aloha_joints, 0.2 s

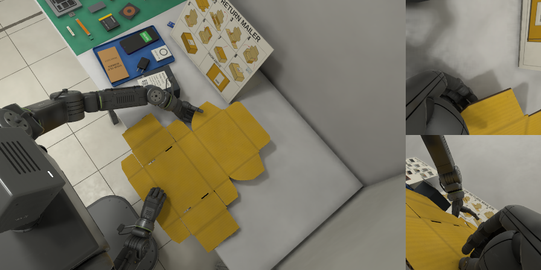R joints -32 8 -22 97 -31 24 23, 315 -8 756, 63 44 -65, 53 37 76, 3, tips 13 31 104, 18 47 105, 4 47 106, -10 47 102, -23 49 92. L joints 29 27 -40 64 90 -32 102, 624 131 812, 54 -84 7, -24 -8 97, 53, tips 13 -6 105, 18 -72 105, 3 -73 105, -10 -73 102, -23 -74 91. Torso joints 760. Base. Camera 213 -224 1934, 30 23 -93, 79 -60 11
[0.506, 0.475, -0.698, 1.113, 1.571, -0.551, 1.773, 0.66, 0.013, -0.006, 0.105, 0.018, -0.072, 0.105, 0.003, -0.073, 0.105, -0.010, -0.073, 0.102, -0.023, -0.074, 0.091, -0.553, 0.132, -0.379, 1.691, -0.542, 0.419, 0.401, 0.04, 0.013, 0.031, 0.104, 0.018, 0.047, 0.105, 0.004, 0.047, 0.106, -0.010, 0.047, 0.102, -0.023, 0.049, 0.092, 0.760, 0.000, 0.000, 0.000]

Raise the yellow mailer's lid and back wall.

[0.553, 0.409, -0.719, 1.051, 1.530, -0.525, 1.778, 0.59, 0.013, -0.010, 0.105, 0.018, -0.069, 0.105, 0.003, -0.072, 0.105, -0.010, -0.071, 0.102, -0.023, -0.072, 0.091, -0.558, 0.134, -0.384, 1.707, -0.544, 0.407, 0.402, 0.07, 0.012, 0.029, 0.105, 0.018, 0.046, 0.105, 0.004, 0.047, 0.106, -0.010, 0.047, 0.102, -0.023, 0.049, 0.092, 0.760, 0.000, 0.000, 0.000]
